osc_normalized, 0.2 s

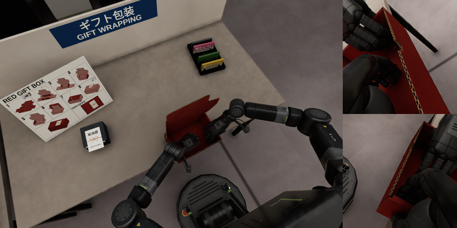R 383 -111 819, -13 -7 -99, -4 100 -6, 20, tips 13 33 121, 20 67 123, 4 69 123, -12 71 122, -28 73 109. L 407 38 797, 15 0 -99, -9 100 -1, 68, tips 12 -6 124, 22 -92 125, 4 -86 125, -13 -87 122, -28 -89 109. Base. Camera 233 237 1818, 34 -18 -92, -44 -90 1

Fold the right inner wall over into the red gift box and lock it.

[0.000, -0.011, 0.007, 0.137, 0.008, -0.015, 0.91, 0.000, 0.000, 0.000, 0.000, 0.000, 0.000, 0.000, 0.000, 0.000, 0.000, 0.000, 0.000, 0.000, 0.000, 0.000, 0.000, -0.003, 0.000, 0.000, 0.000, 0.000, -0.06, 0.000, 0.000, 0.000, -0.002, 0.023, -0.002, 0.000, 0.000, 0.000, 0.000, 0.000, 0.000, 0.000, 0.000, 0.000, 0.000, 0.000, 0.000]
